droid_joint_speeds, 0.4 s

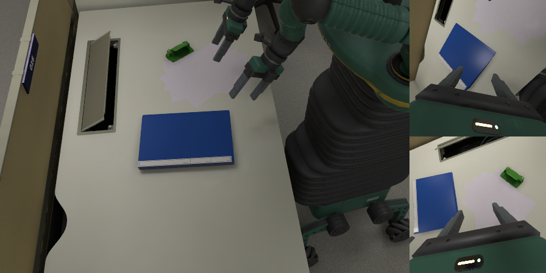R joints 44 49 34 135 -148 30 135, 463 -267 173, 46 -5 -89, -22 -97 -6, 81. L joints -10 63 41 121 58 -57 -119, 434 -59 152, 54 -1 -84, -83 -15 -53, 80. Torso joints 754. Camera 778 928 1311, -12 -59 -80, -96 26 -5

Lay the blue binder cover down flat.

done
